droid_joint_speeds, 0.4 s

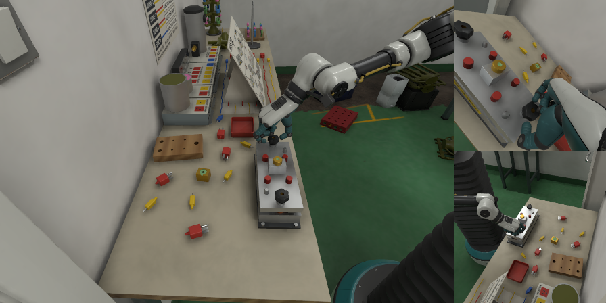R joints -11 49 95 43 -45 9, 403 -492 83, -1 0 -100, 100 -5 -1, 26, tips 17 19 107, 16 75 107, 6 44 74, -10 40 64, -21 38 58. Torso joints 443. Base. Camera 696 -2 550, -22 -71 -67, -94 33 -4

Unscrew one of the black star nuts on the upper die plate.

[0.25, -0.57, 0.00, -1.42, -0.83, 1.73, 0.73, 0.000, 0.000, 0.000, 0.000, 0.000, 0.000, 0.000, 0.000, 0.000, 0.000, 0.003, 0.002, -0.001, 0.003, 0.003, 0.000, 0.000, 0.000, 0.000]
